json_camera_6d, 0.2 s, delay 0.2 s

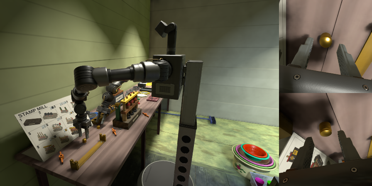R -320 232 1087, -27 94 -19, 86 16 -48, 46. L -375 288 908, -1 96 29, 94 11 -33, 46. Base. Camera 591, 1 -96 -29
{"right": {"position": [-0.320, 0.232, 1.087], "rotation": [0.423, 0.292, 0.858, 0.863, 0.157, -0.479], "gripper": 0.046}, "left": {"position": [-0.375, 0.288, 0.908], "rotation": [0.343, -0.273, 0.899, 0.939, 0.106, -0.327], "gripper": 0.046}, "base": [0.000, 0.000, 0.000]}

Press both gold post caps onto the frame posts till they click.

{"right": {"position": [-0.329, 0.264, 1.081], "rotation": [0.423, 0.296, 0.856, 0.864, 0.154, -0.480], "gripper": 0.046}, "left": {"position": [-0.376, 0.316, 0.916], "rotation": [0.351, -0.267, 0.897, 0.936, 0.113, -0.332], "gripper": 0.046}, "base": [0.000, 0.000, 0.000]}
